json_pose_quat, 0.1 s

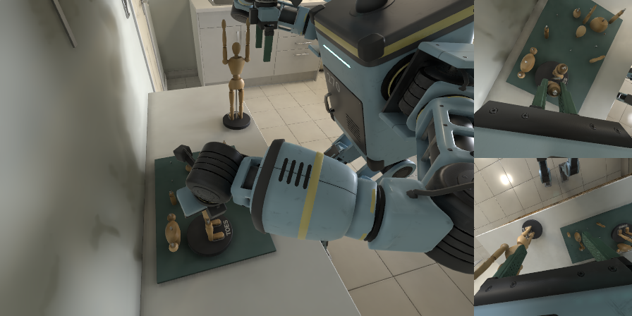R 349 -111 371, 0 0 -100, 0 100 0, 110. L 563 319 187, 16 -38 -91, -93 -38 0, 21. Base. Camera 530 634 629, -9 -72 -69, -99 13 0
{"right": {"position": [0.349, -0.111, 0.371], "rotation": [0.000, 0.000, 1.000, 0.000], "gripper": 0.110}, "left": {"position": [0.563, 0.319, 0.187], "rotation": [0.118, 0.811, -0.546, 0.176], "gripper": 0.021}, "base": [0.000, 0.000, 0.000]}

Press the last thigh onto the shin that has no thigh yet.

{"left": {"position": [0.563, 0.319, 0.172], "rotation": [0.117, 0.811, -0.545, 0.177], "gripper": 0.000}}
